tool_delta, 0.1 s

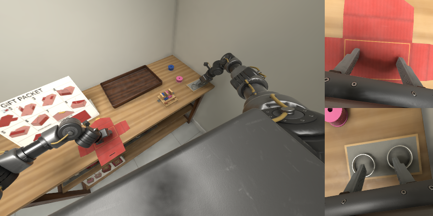R 321 645 700, -25 91 34, 80 0 60, 59. L -377 673 240, -18 91 37, 90 0 44, 81. Base. Camera 695, 0 83 56, 100 0 0

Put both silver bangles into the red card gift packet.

R498500519501500499502 L496503506500500500500
